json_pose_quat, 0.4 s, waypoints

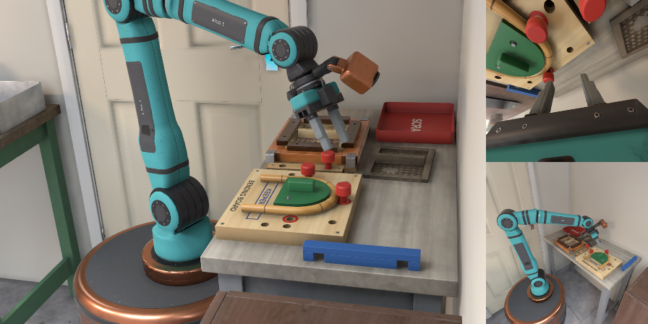R 602 -147 102, 48 -17 -86, 33 94 0, 47. Camera 1065 -1376 608, -46 80 -38, 88 47 -7
{"arm": {"position": [0.602, -0.147, 0.102], "rotation": [0.259, 0.162, 0.951, -0.046], "gripper": 0.047}}

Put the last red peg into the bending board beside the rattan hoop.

{"arm": {"position": [0.555, -0.070, 0.062], "rotation": [0.263, 0.183, 0.946, -0.049]}}
